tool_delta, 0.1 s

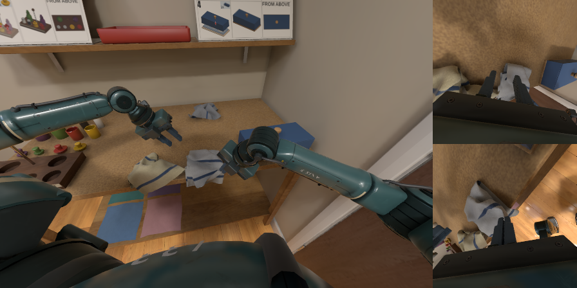R 27 392 315, -37 86 35, 74 50 -46, 2. L -159 347 415, 46 86 22, 88 -48 6, 38. Base. Head 19 41. Camera 476, 0 66 75, 100 0 0

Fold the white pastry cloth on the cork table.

R500500500500500500498 L497504503500495518497 B500500500
